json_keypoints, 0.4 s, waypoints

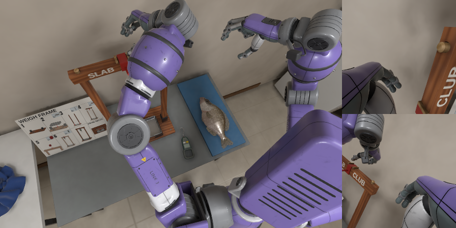R 448 -64 1494, 22 31 -93, 79 50 35, 61, tips 15 9 125, 24 85 125, 6 85 125, -10 41 66. L 536 256 1478, -2 72 -69, -100 -5 -2, 67, tips 15 -6 125, 23 -89 126, 7 -88 125, -10 -40 62. Base. Camera 67 232 1946, 39 -11 -92, -21 -98 3
{"right": {"points": [421.8, -101.4, 1605.5, 415.7, -84.2, 1480.2, 479.8, -43.8, 1508.8], "thumb": [15.2, 8.9, 124.6], "index": [23.8, 84.9, 125.4], "middle": [6.3, 85.0, 125.3], "ring": [-10.0, 40.6, 66.1]}, "left": {"points": [538.5, 169.5, 1561.2, 492.1, 254.1, 1477.6, 579.3, 258.5, 1479.3], "thumb": [15.4, -6.3, 124.7], "index": [22.7, -89.2, 125.6], "middle": [6.7, -88.1, 125.3], "ring": [-9.8, -40.2, 61.9]}, "base": [0.0, 0.0, 0.000]}

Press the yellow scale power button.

{"right": {"points": [421.3, -100.5, 1605.9, 415.2, -83.4, 1480.6, 479.3, -43.0, 1509.2], "thumb": [16.0, 8.5, 124.3], "index": [23.8, 85.3, 125.5], "middle": [6.2, 85.1, 125.2], "ring": [-10.0, 40.6, 65.4]}, "left": {"points": [546.2, 135.3, 1602.4, 539.5, 222.3, 1508.4, 625.5, 208.3, 1533.0], "thumb": [14.7, -3.7, 124.6], "index": [23.4, -89.0, 125.6], "middle": [6.7, -90.0, 125.2], "ring": [-9.9, -40.4, 65.1]}, "base": [-0.1, 0.2, 0.000]}
